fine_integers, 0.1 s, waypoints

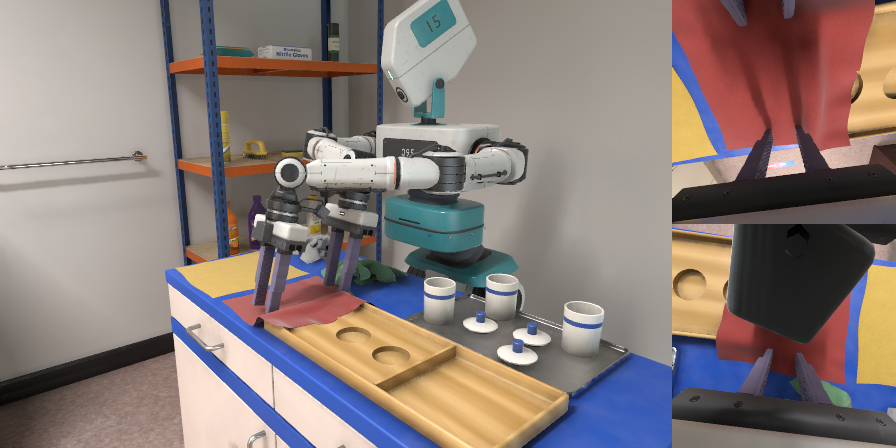R 508 145 26, 26 0 -97, -1 -100 0, 42. L 681 141 27, 26 0 -97, 1 100 0, 42. Base. Camera 1114 934 404, -59 -77 -24, -79 61 -1
50769,14454,2635,-31132,145,-4099,4195,68140,14143,2653,122,28772,-8,4193,0,0,0

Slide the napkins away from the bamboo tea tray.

51049,14490,1435,-31193,156,-3887,4195,68421,14179,1853,109,28936,-6,4193,56,1,-2
